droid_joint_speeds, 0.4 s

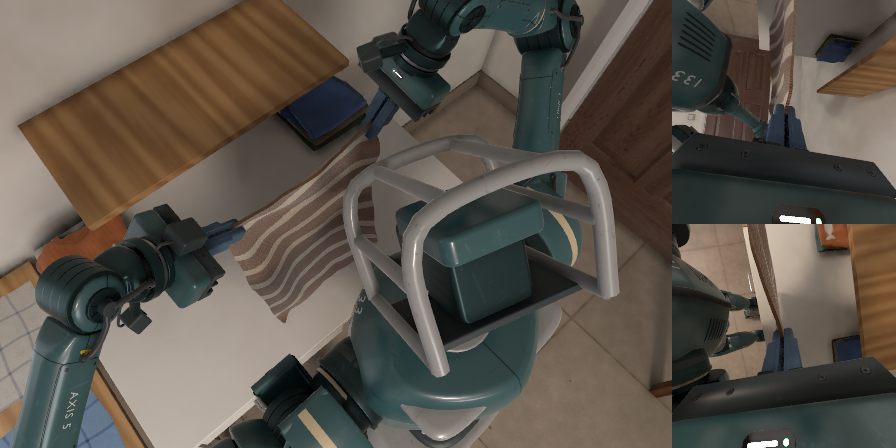R joints 123 45 -63 112 131 -98 -7, 289 -107 1314, 14 40 -91, 99 1 15, 3. L joints 135 72 -87 121 -32 70 149, 290 142 1310, 10 -79 -61, 99 2 13, 3. Torso joints 422. Base. Camera 2 221 1891, 32 -29 -90, -66 -75 1

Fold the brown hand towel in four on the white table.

[-0.05, 0.08, 0.01, 0.17, -0.03, 0.07, 0.04, 1.00, -0.03, 0.12, 0.00, 0.15, -0.05, -0.06, -0.02, 1.00, 0.000, 0.000, 0.000, 0.000]
